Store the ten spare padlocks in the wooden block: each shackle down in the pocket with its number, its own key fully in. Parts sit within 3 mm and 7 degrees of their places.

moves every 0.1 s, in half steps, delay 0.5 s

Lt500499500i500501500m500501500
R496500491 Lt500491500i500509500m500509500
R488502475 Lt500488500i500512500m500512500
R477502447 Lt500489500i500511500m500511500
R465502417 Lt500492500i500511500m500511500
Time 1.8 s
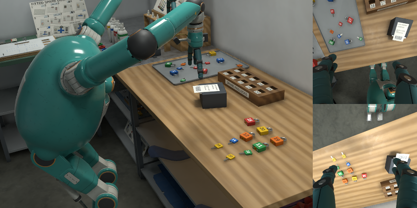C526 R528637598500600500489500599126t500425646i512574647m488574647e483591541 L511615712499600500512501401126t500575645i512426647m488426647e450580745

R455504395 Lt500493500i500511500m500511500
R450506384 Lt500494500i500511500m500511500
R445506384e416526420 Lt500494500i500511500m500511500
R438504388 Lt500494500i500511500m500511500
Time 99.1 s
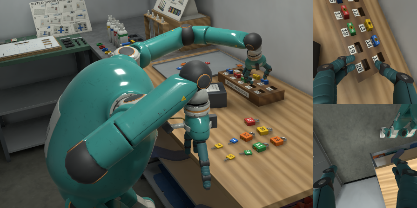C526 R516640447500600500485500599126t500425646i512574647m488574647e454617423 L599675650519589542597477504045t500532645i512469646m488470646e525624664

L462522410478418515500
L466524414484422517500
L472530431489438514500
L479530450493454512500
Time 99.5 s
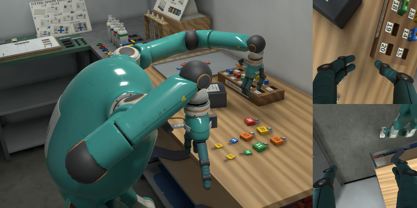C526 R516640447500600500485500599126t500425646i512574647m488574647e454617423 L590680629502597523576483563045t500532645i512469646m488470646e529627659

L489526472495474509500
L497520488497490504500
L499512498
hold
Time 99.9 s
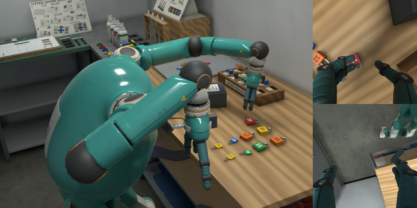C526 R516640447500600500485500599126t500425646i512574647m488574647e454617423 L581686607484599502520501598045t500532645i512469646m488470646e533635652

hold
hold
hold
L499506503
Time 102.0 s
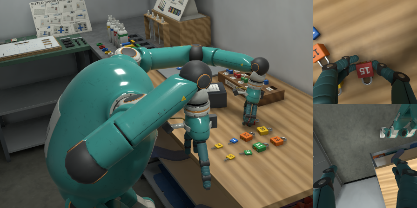C526 R516640447500600500485500599126t500425646i512574647m488574647e454617423 L578698602479598496504505600032t500524645i512478646m488474646e533642651

L491454500507502455500
L493464499507502459500
L495476498504502471500
L497490499502502486500
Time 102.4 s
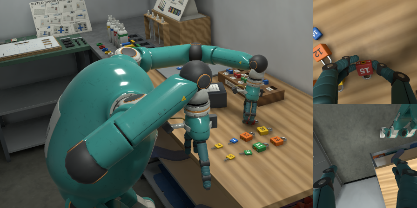C526 R516640447500600500485500599126t500425646i512574647m488574647e454617423 L578695602484599497505504600031t500524645i512478646m488473646e532640653

hold
L500500500
hold
hold
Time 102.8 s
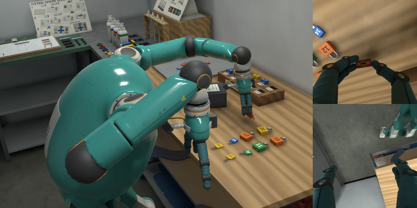C526 R516640447500600500485500599126t500425646i512574647m488574647e454617423 L578685602515599502507497600031t500524645i512478646m488473646e527634662

L506498508504510498500t500494499i500503500m500507499
L513494518507524497500i500503499
L523488531513544494500t500493498i500503499m500508498
L532486545521562492500i500503499m500509498
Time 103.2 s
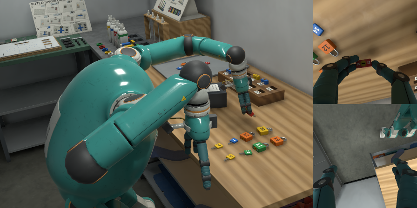C526 R516640447500600500485500599126t500425646i512574647m488574647e454617423 L578684602519598503507496600031t500524645i512478646m488473646e526634662

L538484553527574492500
L543482557530582493500m500510498
L544480557532584494500
L543480557537584494500e485474516
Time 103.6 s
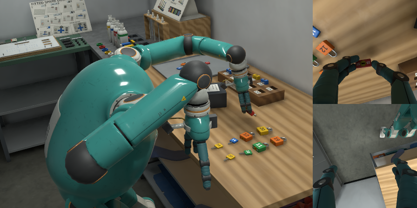C526 R516640447500600500485500599126t500425646i512574647m488574647e454617423 L579683604521598504516493598030t500523645i512480646m488473647e526633663

L543480557538582496500
L543480559539582497500
L543480559541582498500
L543480559543580497500
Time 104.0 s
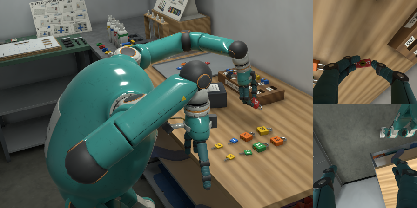C526 R516640447500600500485500599126t500425646i512574647m488574647e454617423 L589679616530595509568472568028t500523645i512482645m488473647e523629667

L543480557546578498500
L543480557549576501500
L543482557550576503500
L543480557550574503500e495482503
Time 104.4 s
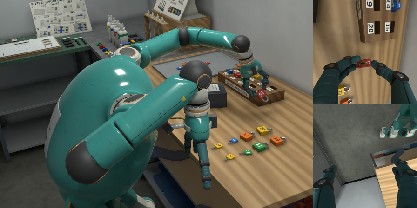C526 R516640447500600500485500599126t500425646i512574647m488574647e454617423 L597676628538592514591461514028t500523645i512482645m488473647e520625670

L542484556553570504500
L541486554551566505500
L531500543542554505500
L523508531532540503500
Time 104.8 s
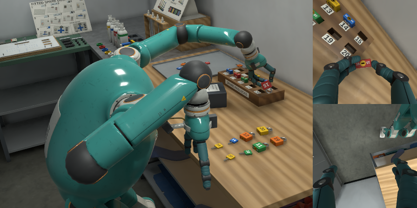C526 R516640447500600500485500599126t500425646i512574647m488574647e454617423 L607671641547586519580468448028t500523645i512482645m488473647e518623671

L513516518519522502500
L505514506507508501500
L500508500502502499500
hold
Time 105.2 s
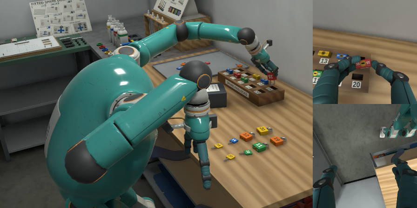C526 R516641447500600500485500599126t500425646i512574647m488574647e454616423 L617668654555580524536503407028t500523645i512482645m488473647e518620672

hold
hold
hold
L500508496502498504500
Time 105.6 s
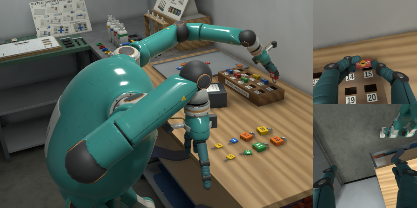C526 R516640447500600500485500599126t500425646i512574647m488574647e454616423 L620670658558578525522515404028t500523645i512482645m488473647e518622672

L499518494504494505500
L499530494504494503500
L499538498502496504500
L499534498
L500522500
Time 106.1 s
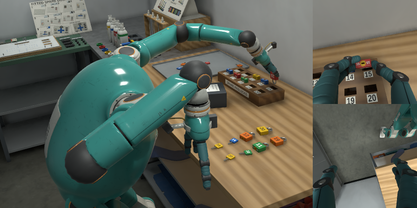C526 R516640447500600500485500599126t500425646i512574647m488574647e454616423 L620671658558577525522515404028t500523645i512482645m488473647e518622672

L500512500
hold
hold
hold
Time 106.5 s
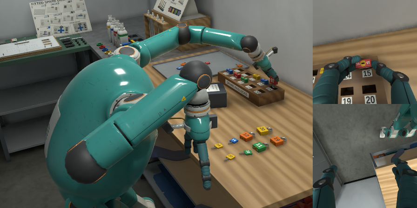C526 R516640447500600500485500599126t500425646i512574647m488574647e454616423 L620677657555579529525518405028t500523645i512482645m488473647e520624670

hold
hold
L500500500
L499504498
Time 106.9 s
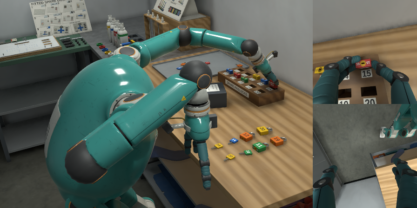C526 R516640447500600500485500599126t500425646i512574647m488574647e454616423 L620680657555579529525518405028t500523645i512482645m488473647e520626670

L499508498
L500510500500502500500
L500510500
L500508500
L499510498
L498510501
L498510501
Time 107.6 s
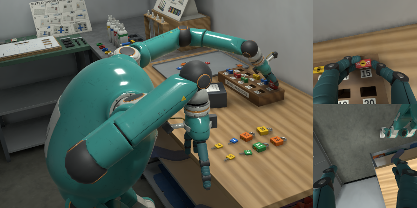C526 R516640447500600500485500599126t500425646i512574647m488574647e454616423 L620681657555579529525518405028t500523645i512482645m488473647e520626670

L500510500
L500510500
L500506500
Lt500495499m500510497
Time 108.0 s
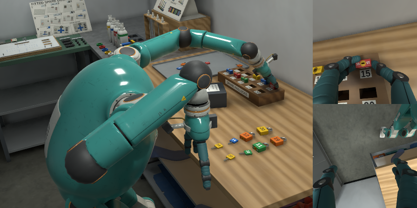C526 R516640447500600500485500599126t500425646i512574647m488574647e454616423 L620684656555579528524518405028t500523645i512482645m488473647e521627670

hold
hold
L500500500500500500500
hold
